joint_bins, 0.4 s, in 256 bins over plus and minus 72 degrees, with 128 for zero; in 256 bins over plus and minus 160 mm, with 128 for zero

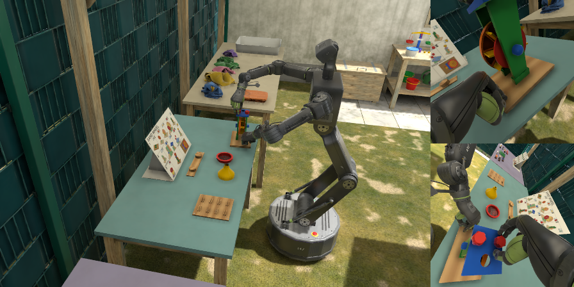R joints 89 29 -92 80 108 -54 -32, 536 -38 225, 0 0 -100, 24 97 0, 36, tips 15 21 125, 24 73 125, 6 72 125, -10 40 66, -22 39 60. L joints 64 36 -107 105 8 -43 102, 452 37 28, 4 -31 -95, -97 23 -12, 0, tips 21 -44 80, 17 -50 125, 6 -44 75, -10 -40 66, -22 -38 60. Torso joints 467. Base. Camera 208 2113 1282, 19 -83 -52, -97 -23 2

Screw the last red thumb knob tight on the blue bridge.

122 106 141 84 145 80 51 96 128 128 128 128 128 128 128 128 128 128 128 128 128 128 128 128 128 128 128 128 128 128 0 128 128 128 128 128 128 128 128 128 128 128 128 128 128 128 128 128 128 128
